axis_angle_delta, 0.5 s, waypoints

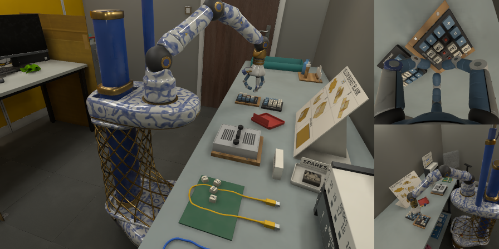R 433 421 65, 0 1 -100, -31 95 1, 25, tips 0 -22 133, 17 10 132, -17 10 132. Base. Camera 492 -889 521, -28 83 -48, 94 33 2

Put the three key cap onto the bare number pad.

position: -0.3 -10.7 6.5; rotation: -0.03 0.00 -1.00 16.6; gripper: 3.5; thumb: 0.0 -0.2 0.0; index: 0.5 0.3 0.1; middle: -0.5 0.3 0.1
base: 0.0 0.0 0.0
